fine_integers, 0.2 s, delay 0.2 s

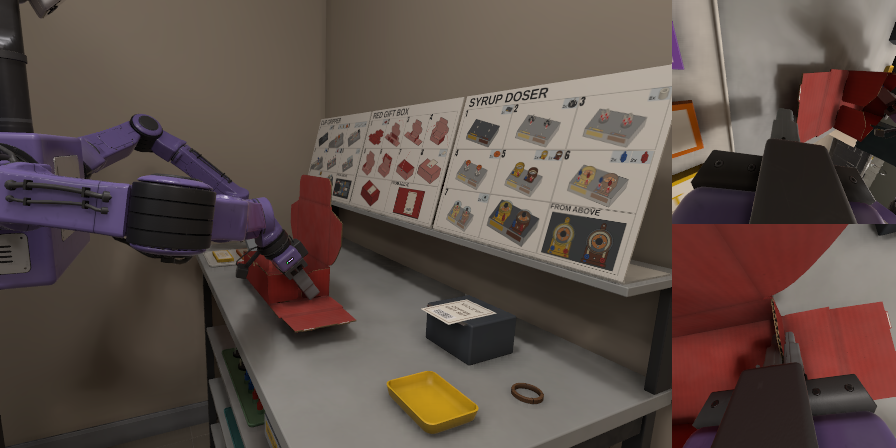R 585 -109 917, 58 3 -81, 5 -100 0, 6. L 541 289 905, 16 -63 -76, -7 -77 63, 0. Base. Camera 311 -922 1225, 37 91 -18, 93 -38 2
58536,-10894,91703,-29793,-756,-9555,649,54136,28891,90459,24415,-163,2291,0,0,0,0

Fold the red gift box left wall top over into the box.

58521,-10840,91481,-29742,-626,-9608,0,54344,25743,88059,24461,-214,2351,0,5,-1,1
